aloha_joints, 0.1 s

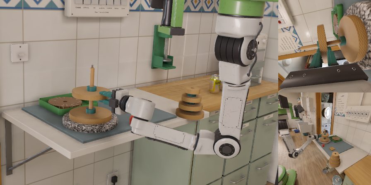R joints 66 16 -123 110 -59 -35 -20, 770 307 151, 89 46 -2, -2 -1 -100, 21. Torso joints 514. Base. Camera -682 730 586, 90 -36 -26, -35 -93 7
[1.144, 0.277, -2.145, 1.915, -1.025, -0.614, -0.355, 0.22, 0.514, 0.000, 0.000, 0.000]

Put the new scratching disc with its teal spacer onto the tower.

[1.198, 0.289, -2.195, 1.812, -1.187, -0.559, -0.159, 0.00, 0.514, 0.000, 0.000, 0.000]
